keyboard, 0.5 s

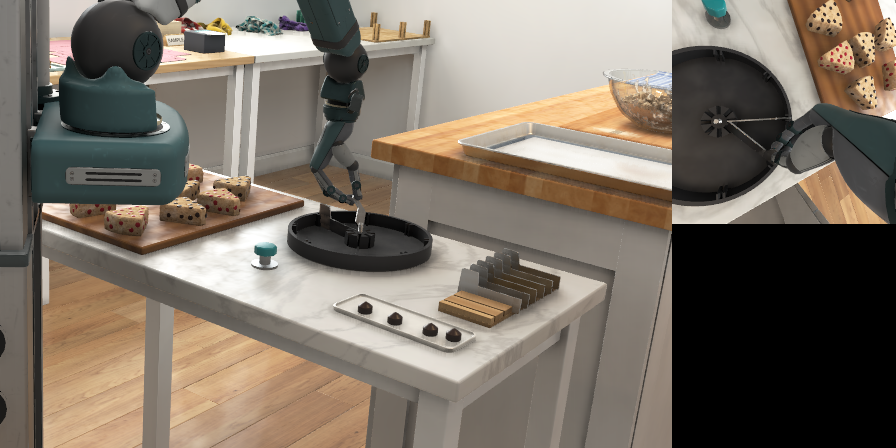R 69 472 1690, 60 80 -7, -79 60 9, 0, tips 15 41 124, 24 53 124, 6 53 124. Base. Camera 534, 2 30 95, 100 -8 0

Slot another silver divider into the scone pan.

> d1 f5 s3 q1
